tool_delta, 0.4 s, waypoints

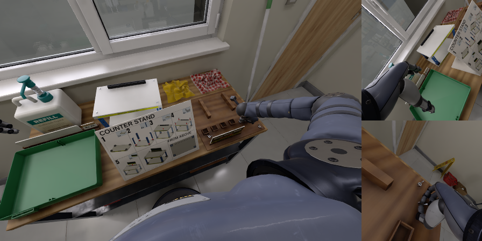R 401 725 464, 0 100 0, 91 0 41, 2, tips 18 34 106, 18 57 108, 6 45 63, -10 42 56, -22 41 51. L -512 353 138, 0 100 0, -18 0 -98, 96, tips 15 12 123, 21 -104 125, 4 -106 125, -13 -107 121, -28 -104 102. Base. Head -20 57. Camera 736, 0 84 55, 100 0 0

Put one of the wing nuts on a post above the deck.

R523490447500500495498t500505498i501493496m500500500r500500500l500501499 L500500500500500500499t500500500i500498500m500501500r500501501l500500500 B500500500 E500500
